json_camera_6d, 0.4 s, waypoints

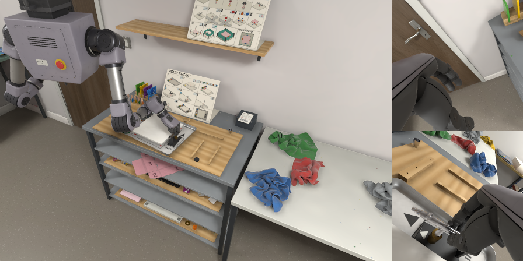R -131 12 1504, 3 76 65, 89 27 -36, 7, tips 15 33 124, 21 54 126, 5 55 125, -12 43 56, -28 40 51. L -853 -333 1653, -4 84 54, -20 52 -83, 57, tips 15 -11 124, 24 -82 125, 5 -83 126, -11 -40 66, -27 -38 60. Base. Camera 1019, 2 -79 -61
{"right": {"position": [-0.131, 0.012, 1.504], "rotation": [0.451, -0.592, 0.668, 0.892, 0.271, -0.361], "gripper": 0.007, "thumb": [0.015, 0.033, 0.124], "index": [0.021, 0.054, 0.126], "middle": [0.005, 0.055, 0.125], "ring": [-0.012, 0.043, 0.056], "little": [-0.028, 0.040, 0.051]}, "left": {"position": [-0.853, -0.333, 1.653], "rotation": [0.980, 0.140, -0.145, -0.197, 0.523, -0.829], "gripper": 0.057, "thumb": [0.015, -0.011, 0.124], "index": [0.024, -0.082, 0.125], "middle": [0.005, -0.083, 0.126], "ring": [-0.011, -0.040, 0.066], "little": [-0.027, -0.038, 0.060]}, "base": [0.000, 0.000, 0.000]}

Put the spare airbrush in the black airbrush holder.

{"right": {"position": [-0.131, 0.012, 1.504], "rotation": [0.448, -0.594, 0.668, 0.894, 0.272, -0.357], "gripper": 0.011, "thumb": [0.015, 0.030, 0.124], "index": [0.021, 0.057, 0.126], "middle": [0.005, 0.058, 0.125], "ring": [-0.012, 0.043, 0.056], "little": [-0.028, 0.040, 0.051]}, "left": {"position": [-0.853, -0.333, 1.653], "rotation": [0.980, 0.140, -0.145, -0.197, 0.523, -0.829], "gripper": 0.057, "thumb": [0.015, -0.010, 0.124], "index": [0.024, -0.082, 0.125], "middle": [0.005, -0.083, 0.126], "ring": [-0.011, -0.040, 0.066], "little": [-0.027, -0.038, 0.060]}, "base": [0.000, 0.000, 0.000]}
